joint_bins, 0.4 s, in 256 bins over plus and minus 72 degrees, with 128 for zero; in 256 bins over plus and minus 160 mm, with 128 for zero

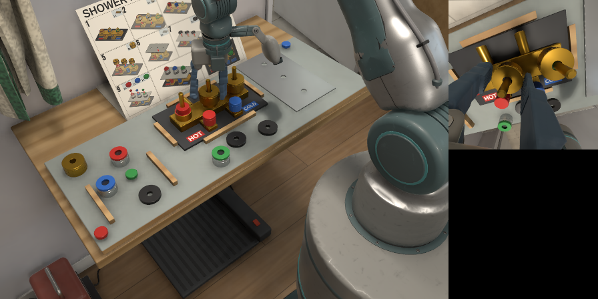R joints -1 39 107 0 34 -146, 559 6 80, -1 0 -100, -55 -84 0, 56. Torso joints 185. Camera -152 469 773, 57 -38 -73, -58 -81 -4

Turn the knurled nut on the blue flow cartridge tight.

128 129 125 127 130 98 113 128
